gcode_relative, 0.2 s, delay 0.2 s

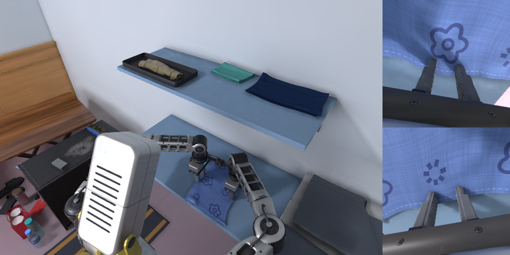R 533 -71 17, 0 1 -100, 99 11 0, 32. L 513 101 17, 0 0 -100, -99 -11 0, 32. Base. Camera -29 -334 873, 58 52 -63, 65 -76 -3

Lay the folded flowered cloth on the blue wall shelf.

T1 G91 G1 X0.0 Y0.0 Z-0.7 A0.0 B0.0 C0.0 S25.6
T2 G91 G1 X-0.1 Y0.0 Z-1.5 A0.0 B0.0 C0.0 S25.9
